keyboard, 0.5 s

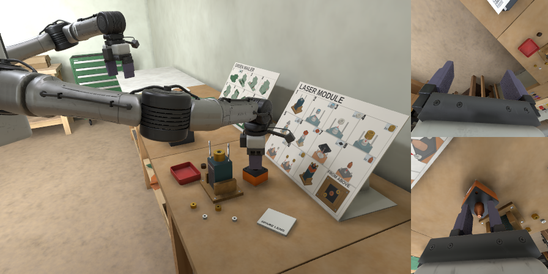R 134 425 745, 0 100 0, -16 0 -99, 32. L -324 165 999, 0 100 0, 78 0 -63, 94. Base. Camera 495, -2 40 91, 100 6 0

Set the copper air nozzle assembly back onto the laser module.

R> a1 f4 x23
